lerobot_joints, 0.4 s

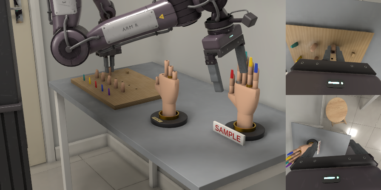R joints -3 2 17 113 13 -97 30, 449 -365 1025, 23 -8 -97, -85 -51 -16, 110. L joints 54 58 -121 46 -28 21 21, 357 589 796, 0 0 -100, 97 25 0, 16. Torso joints 915. Base. Camera -64 -1261 1346, 28 90 -34, 95 -31 -2
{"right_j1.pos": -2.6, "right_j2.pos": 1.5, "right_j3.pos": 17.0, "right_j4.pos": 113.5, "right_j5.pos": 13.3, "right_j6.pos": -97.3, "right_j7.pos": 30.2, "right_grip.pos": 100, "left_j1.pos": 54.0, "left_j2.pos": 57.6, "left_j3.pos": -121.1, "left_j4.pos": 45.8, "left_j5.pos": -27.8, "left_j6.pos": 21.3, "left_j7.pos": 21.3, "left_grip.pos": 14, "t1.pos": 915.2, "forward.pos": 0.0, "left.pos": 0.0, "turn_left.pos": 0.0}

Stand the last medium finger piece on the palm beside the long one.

{"right_j1.pos": -2.7, "right_j2.pos": 1.5, "right_j3.pos": 17.0, "right_j4.pos": 113.5, "right_j5.pos": 13.3, "right_j6.pos": -97.3, "right_j7.pos": 30.2, "right_grip.pos": 100, "left_j1.pos": 57.6, "left_j2.pos": 61.4, "left_j3.pos": -121.2, "left_j4.pos": 51.6, "left_j5.pos": -30.2, "left_j6.pos": 18.7, "left_j7.pos": 20.1, "left_grip.pos": 0, "t1.pos": 915.2, "forward.pos": 0.0, "left.pos": 0.0, "turn_left.pos": 0.0}
